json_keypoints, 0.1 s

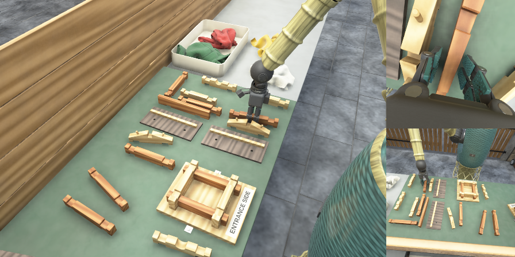R 579 -405 28, 1 0 -100, 31 -95 0, 46. Base. Camera 231 499 880, 42 -57 -70, -81 -59 -1
{"arm": {"points": [578.2, -405.4, 147.8, 568.7, -373.8, 27.8, 589.0, -436.9, 27.9]}, "base": [0.0, 0.0, 0.000]}

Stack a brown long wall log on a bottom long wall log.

{"arm": {"points": [578.1, -405.8, 147.6, 574.3, -392.3, 27.6, 583.0, -419.3, 27.6]}, "base": [0.2, 0.0, 0.000]}
